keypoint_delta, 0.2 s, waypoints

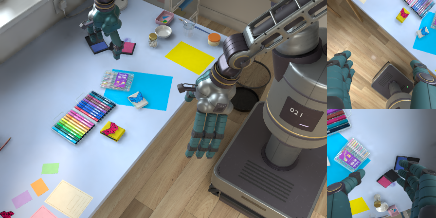R -245 1145 1263, -6 99 9, -59 -11 80, 117, tips 0 -74 232, 37 71 235, 0 72 235, -37 71 235. L 123 1014 722, -27 96 -1, -11 -2 99, 202, tips 0 120 232, 37 -117 234, 0 -117 234, -37 -117 234. Camera 2005, 1 79 61, 100 -1 0

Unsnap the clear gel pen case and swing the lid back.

R504501477491496481525503513t500499500i500500500m500500500r500500500 L491506523522492517452501515
